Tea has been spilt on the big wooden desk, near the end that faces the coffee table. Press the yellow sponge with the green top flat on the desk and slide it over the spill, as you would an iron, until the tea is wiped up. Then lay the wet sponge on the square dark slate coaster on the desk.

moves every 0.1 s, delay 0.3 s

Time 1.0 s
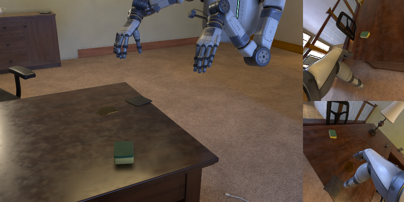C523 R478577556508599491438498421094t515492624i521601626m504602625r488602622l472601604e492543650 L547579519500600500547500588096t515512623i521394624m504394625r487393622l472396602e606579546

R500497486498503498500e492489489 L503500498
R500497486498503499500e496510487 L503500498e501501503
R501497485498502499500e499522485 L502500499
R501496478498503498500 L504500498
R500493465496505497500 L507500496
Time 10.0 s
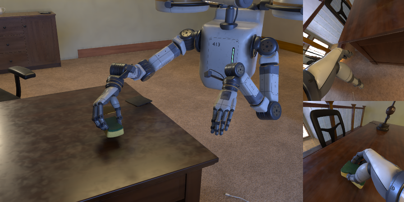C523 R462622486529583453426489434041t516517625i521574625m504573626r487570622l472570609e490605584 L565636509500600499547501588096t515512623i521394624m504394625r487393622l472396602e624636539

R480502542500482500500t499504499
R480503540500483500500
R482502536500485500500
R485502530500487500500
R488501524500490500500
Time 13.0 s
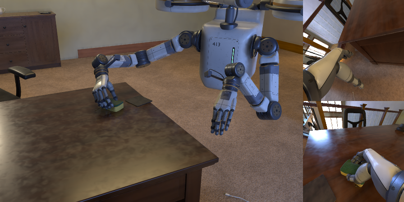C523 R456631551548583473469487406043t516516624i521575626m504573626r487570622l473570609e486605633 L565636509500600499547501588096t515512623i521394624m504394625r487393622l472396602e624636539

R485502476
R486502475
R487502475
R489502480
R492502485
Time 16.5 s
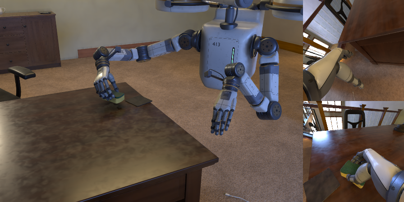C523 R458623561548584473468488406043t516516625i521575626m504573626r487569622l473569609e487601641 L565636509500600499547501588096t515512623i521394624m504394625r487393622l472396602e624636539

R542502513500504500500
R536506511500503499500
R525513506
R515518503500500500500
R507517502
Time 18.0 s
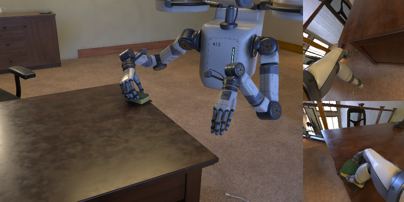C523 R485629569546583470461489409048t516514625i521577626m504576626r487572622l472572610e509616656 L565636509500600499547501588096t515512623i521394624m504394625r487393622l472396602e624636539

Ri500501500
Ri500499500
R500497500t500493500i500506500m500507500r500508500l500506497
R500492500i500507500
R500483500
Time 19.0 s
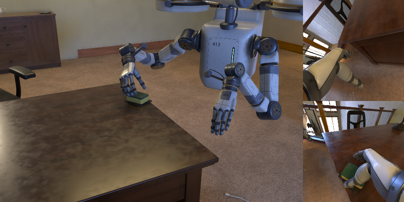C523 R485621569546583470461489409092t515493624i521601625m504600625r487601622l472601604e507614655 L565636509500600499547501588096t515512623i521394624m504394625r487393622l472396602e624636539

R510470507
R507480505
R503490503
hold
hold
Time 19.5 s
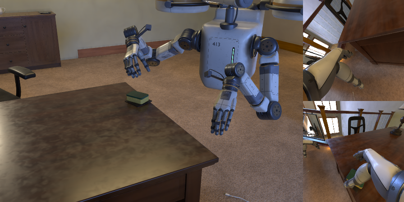C523 R490601573546584470461489409092t515493624i521601625m504600625r487601622l472601604e501609655 L565636509500600499547501588096t515512623i521394624m504394625r487393622l472396602e624636539

hold
hold
hold
hold
hold
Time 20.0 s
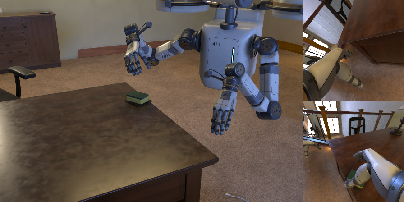C523 R491599573546584470461489409092t515493624i521601625m504600625r487601622l472601604e500608654 L565636509500600499547501588096t515512623i521394624m504394625r487393622l472396602e624636539

hold
hold
hold
hold
hold
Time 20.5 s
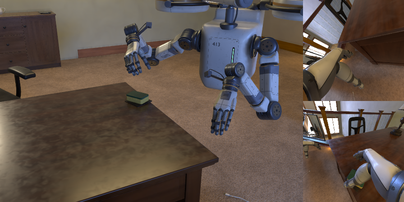C523 R490600573546584470461489409092t515493624i521601625m504600625r487601622l472601604e500608654 L565636509500600499547501588096t515512623i521394624m504394625r487393622l472396602e624636539

hold
hold
hold
hold
hold
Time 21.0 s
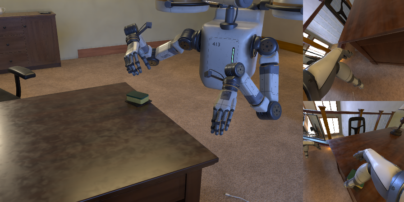C523 R490600573546584470461489409092t515493624i521601625m504600625r487601622l472601604e500608654 L565636509500600499547501588096t515512623i521394624m504394625r487393622l472396602e624636539

done
